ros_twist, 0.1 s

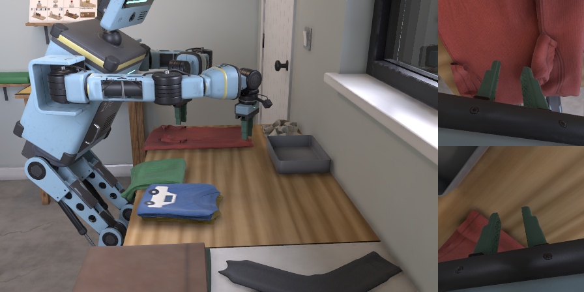R 633 -11 80, -1 0 -100, -26 -96 0, 32. L 346 110 81, -1 1 -100, -26 -97 -1, 30. Base. Camera 825 -1473 602, -19 91 -36, 98 20 0

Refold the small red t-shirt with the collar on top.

right_twist: {linear: {x: 0.000, y: 0.000, z: 0.000}, angular: {x: 0.00, y: 0.00, z: 0.00}}
right_gripper: {position: 0.032}
left_twist: {linear: {x: 0.000, y: 0.000, z: 0.000}, angular: {x: 0.00, y: 0.00, z: 0.00}}
left_gripper: {position: 0.030}
cmd_vel: {linear: {x: -0.001, y: -0.029}, angular: {z: 0.34}}
